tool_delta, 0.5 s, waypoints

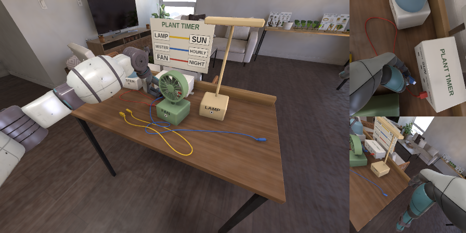R 421 139 250, 0 100 0, 7 0 100, 119, tips 21 -14 152, 30 130 154, 6 130 155. L -49 405 665, 81 57 13, 58 -77 -27, 0, tips 24 -67 145, 31 -90 157, 9 -54 93. Base. Camera 453, 0 66 75, 100 0 0

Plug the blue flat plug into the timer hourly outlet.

R500500500500500500500t500500500i500500500 L503509494505507457501t504490494i499515497m500500500 B500500500
